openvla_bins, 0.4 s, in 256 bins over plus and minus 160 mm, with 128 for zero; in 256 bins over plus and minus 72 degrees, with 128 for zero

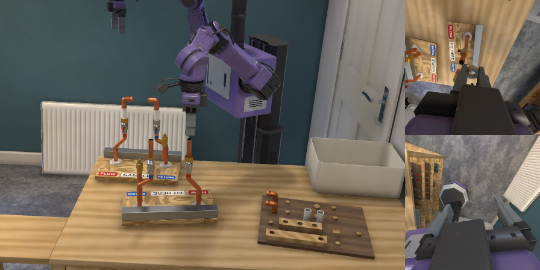R -376 -476 2151, -5 91 41, -46 -38 80, 94. L -36 -17 1433, -4 92 40, 2 40 -92, 24. Base. Camera 878, 4 -91 -41

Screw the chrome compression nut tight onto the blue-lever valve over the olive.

128 128 128 128 128 128 255 68 130 137 128 123 126 1 128 128 128
